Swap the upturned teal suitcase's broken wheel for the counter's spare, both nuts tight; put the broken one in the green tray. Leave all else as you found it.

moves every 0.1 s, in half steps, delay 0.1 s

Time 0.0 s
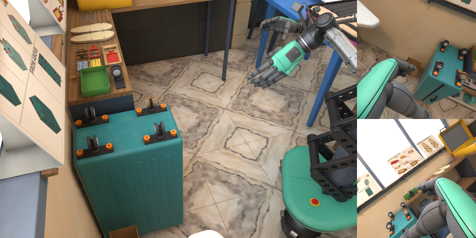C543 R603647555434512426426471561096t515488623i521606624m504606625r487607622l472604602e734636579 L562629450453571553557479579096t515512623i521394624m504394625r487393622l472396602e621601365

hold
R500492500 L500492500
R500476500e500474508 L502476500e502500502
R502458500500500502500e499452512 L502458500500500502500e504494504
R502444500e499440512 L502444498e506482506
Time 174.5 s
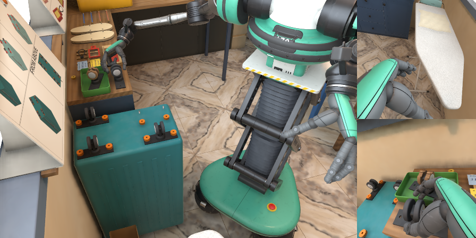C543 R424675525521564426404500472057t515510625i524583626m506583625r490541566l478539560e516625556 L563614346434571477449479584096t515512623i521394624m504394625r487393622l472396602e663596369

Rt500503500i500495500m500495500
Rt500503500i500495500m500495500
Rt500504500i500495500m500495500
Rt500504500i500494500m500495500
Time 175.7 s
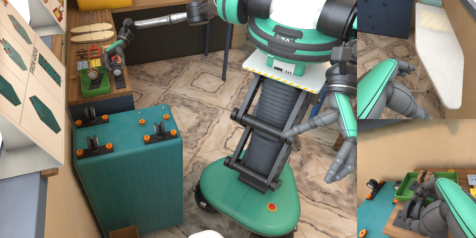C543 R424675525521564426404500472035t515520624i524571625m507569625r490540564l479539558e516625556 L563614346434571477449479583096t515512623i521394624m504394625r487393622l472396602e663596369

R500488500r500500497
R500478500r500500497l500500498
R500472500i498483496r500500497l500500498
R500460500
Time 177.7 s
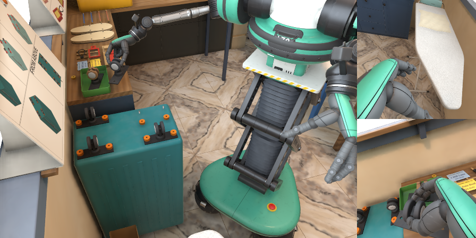C543 R427663517481564426403500524033t514522624i523571626m506569625r490542556l478542551e542620565 L563614346434571477449479583096t515512623i521394624m504394625r487393622l472396602e663596369

R511496476498538500500e548582448
R513500473498544500500
R517502465500554500500
R520502451500562500500e542618348
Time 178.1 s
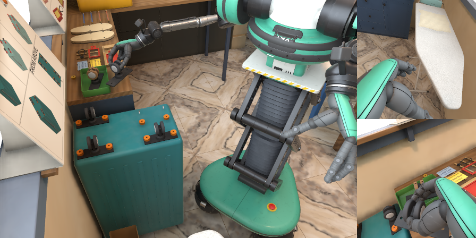C543 R429662512461563433413499550033t514522624i523571626m506569625r490542556l478542551e551633556 L563614346434571477449479583096t515512623i521394624m504394625r487393622l472396602e663596369

R525500435500566498500e522586359
R529500425500566500500e505558378
R533500421500564500500e491544392
R539504432500556500500e489526426
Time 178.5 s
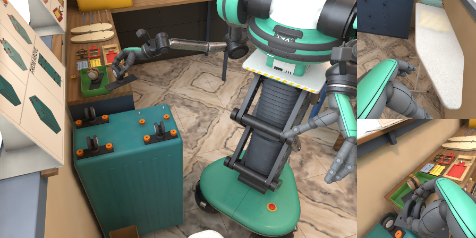C543 R433662501436563456443500582033t514522624i523571626m506569625r490542556l478542551e557652528 L563614346434571477449479583096t515512623i521394624m504394625r487393622l472396602e663596369

R552514460500540500500e503506482
R566526491502522500500t505528493i498481495m499486495r500501500e522484539
R577538519e534464585
R581542531e536446607
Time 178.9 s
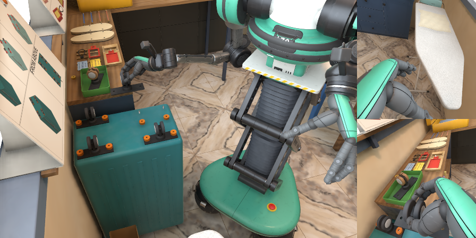C543 R443664493425562477470500596033t514522624i523571626m506568625r490543556l478542551e558654522 L563614345434571477449479583096t515512623i521394624m504394625r487393622l472396602e663596369

R580546535500500498500e532436605
R569550533e520436591
R549558530e499446576
R529562525e484462555
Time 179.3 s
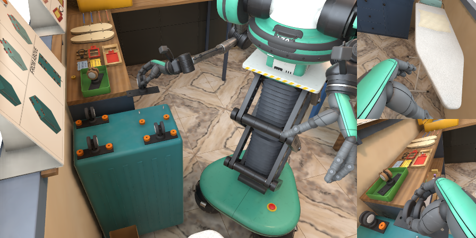C543 R458672499424562478472500596033t515521624i523571626m506568625r490543556l478542551e564643541 L563614346433571477449479584096t515512623i521394624m504394625r487393622l472396602e663596369

R511564520e483482527
R501560514e490498506
R498548508
R500530504
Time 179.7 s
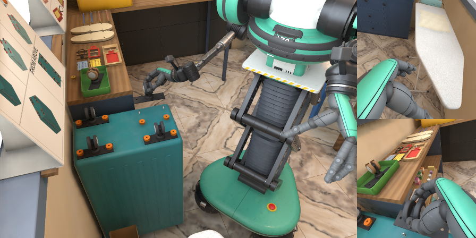C543 R461685503425562478472500596033t515521624i523571626m506568626r490543556l478542551e562638548 L563614346434571477449479584096t515512623i521394624m504394625r487393622l472396602e663596369

hold
hold
hold
hold
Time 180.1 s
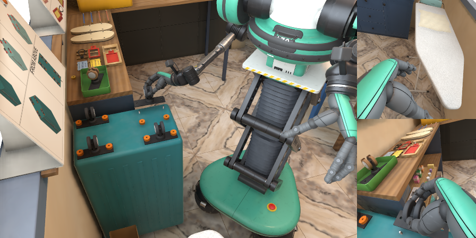C543 R461689504425562478472500596033t515521624i523571626m506568626r490543556l478542551e562639548 L563614346434571477449479583096t515512623i521394624m504394625r487393622l472396602e663596369

R502500494
R503502488502498498500
R505504478
R507506474504500500500e480510495
R509506472504500500500e472508499
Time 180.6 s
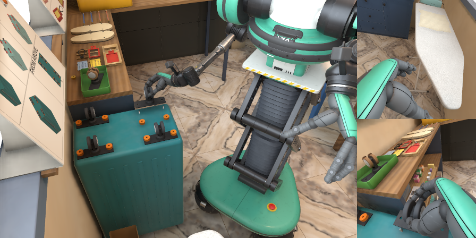C543 R462689501426563478471499596033t515521624i523571626m506568626r490543556l478542551e561640546 L563614346434571477449479583096t515512623i521394624m504394625r487393622l472396602e663596369

R507506476e472506501
R503508486
R502506494
hold
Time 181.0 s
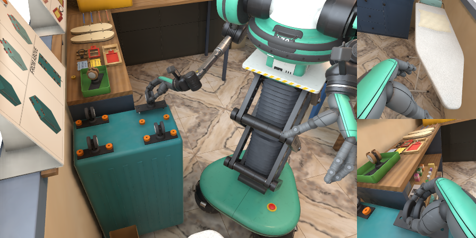C543 R463691497426564479471497596033t515521624i523571626m506568626r490543556l478542551e557641546 L563614346434571477449479583096t515512623i521394624m504394625r487393622l472396602e663596369

hold
R500500500
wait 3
R500500502
R500504502500498498500
R500508500
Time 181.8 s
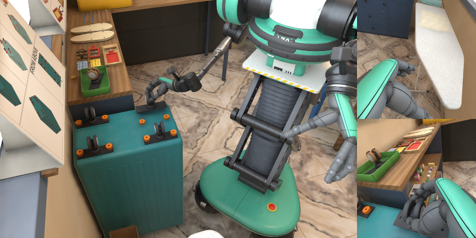C543 R463691497426564479471497596033t515521624i523571626m506568626r490543556l478542551e557642546 L563614346434571477449479583096t515512623i521394624m504394625r487393622l472396602e663596369

R500508500500500500500
R500510500
R502510500
R502510500
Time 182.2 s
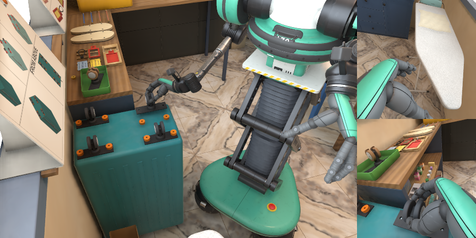C543 R463693497426564479470498595033t515521624i523571626m506568626r490543556l478542551e557642546 L563614346434571477449479583096t515512623i521394624m504394625r487393622l472396602e663596369

R500510500
R500510500
R500510500
R500510500
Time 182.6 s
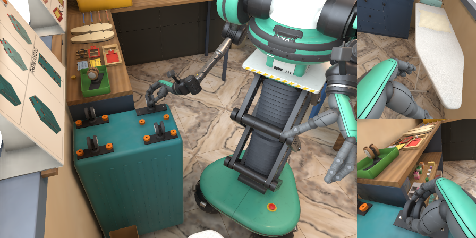C543 R463696497426564479470497595033t515521624i523571626m506568626r490543556l478542551e557642545 L563614346434571477449479583096t515512623i521394624m504394625r487393622l472396602e663596369

R500510500
R500510500
R500514500
R500498500
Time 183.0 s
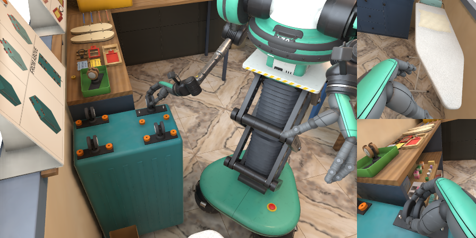C543 R463697497426563479470497595033t516522624i523571626m506568626r490543556l478542551e557643544 L563614346433571477449479584096t515512623i521394624m504394625r487393622l472396602e663596369

R500498500t502528492m500486494
hold
hold
hold
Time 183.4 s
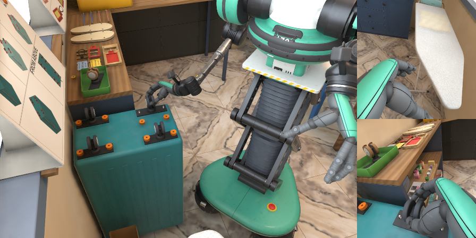C543 R463697497426564479470498595033t515522624i523571626m506568626r490543556l478542551e557643544 L563614346434571477449479583096t515512623i521394624m504394625r487393622l472396602e663596369

hold
Rt502518496i499487497m499490496
Rt500504499i500497499m500498499
Rt500499500i500501500m500501500
Rt500499500i500502500m500502500
Rt500499500i500502500m500502500
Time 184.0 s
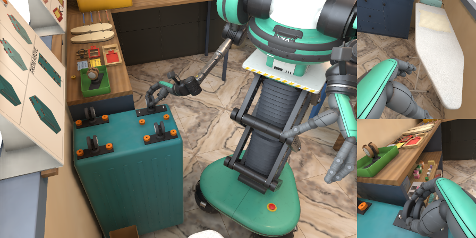C543 R463697497426564479470498595037t515520624i524573626m507570626r490543556l478542551e557643544 L563614346433571477449479583096t515512623i521394624m504394625r487393622l472396602e663596369

Rt500498500i500502500m500502500
Rt500494500i500506500m500509500r500499502l500499501
Rt500488500i500510500m500514499r500500504l501498505
Rt500488500i500509500r500499505l500499504
Rt500495500m500506500r500497505l501498504
